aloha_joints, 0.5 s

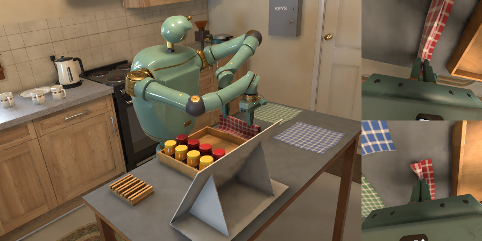R joints 84 -4 -73 72 115 -128 -58, 489 72 82, -1 0 -100, -8 -100 0, 2. L joints 123 25 -119 131 116 -74 116, 339 93 83, 1 0 -100, -8 -100 0, 9. Torso joints 295. Base. Camera 1158 -1125 716, -63 67 -40, 75 65 -9
[2.154, 0.435, -2.074, 2.294, 2.024, -1.289, 2.019, 0.08, 1.459, -0.075, -1.269, 1.264, 2.012, -2.230, -1.009, 0.02, 0.295, 0.000, 0.000, 0.000]

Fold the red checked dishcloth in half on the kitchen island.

[2.093, 0.513, -2.121, 2.318, 1.919, -1.293, 2.003, 0.05, 1.410, -0.164, -1.257, 1.144, 1.895, -2.181, -1.083, 0.03, 0.295, 0.000, 0.000, 0.000]
